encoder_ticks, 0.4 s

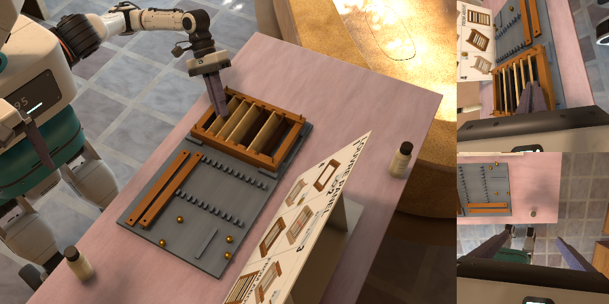R joints 151 29 -112 95 -38 99 -120, 349 -130 332, 0 0 -100, 0 -100 0, 128. L joints 135 134 -120 126 90 -75 -90, 346 430 44, 58 -32 -75, -81 -13 -57, 6. Torso joints 240. Base. Camera 957 -227 1023, -41 45 -79, 77 64 -3
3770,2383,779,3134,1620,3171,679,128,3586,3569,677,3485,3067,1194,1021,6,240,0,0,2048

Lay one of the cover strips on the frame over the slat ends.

3770,2383,779,3134,1620,3171,679,128,3586,3569,677,3485,3067,1194,1021,21,240,0,0,2048
